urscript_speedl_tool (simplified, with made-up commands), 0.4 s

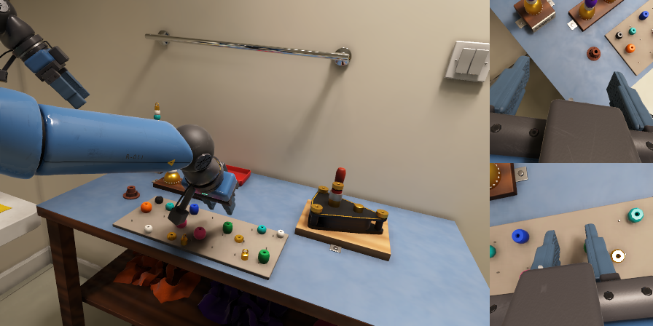R -20 331 595, 23 77 60, 93 1 -36, 33. L -390 160 759, 60 77 23, 36 0 -93, 94. Camera 399, 3 36 93, 100 -10 0

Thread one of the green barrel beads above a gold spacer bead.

right: speedl(in_tool([-0.013, 0.043, -0.003, 0.00, 0.00, 0.00]), a=5)
right: rq_move(166)
left: speedl(in_tool([0.000, 0.000, 0.000, 0.00, 0.00, 0.00]), a=5)
left: rq_move(0)
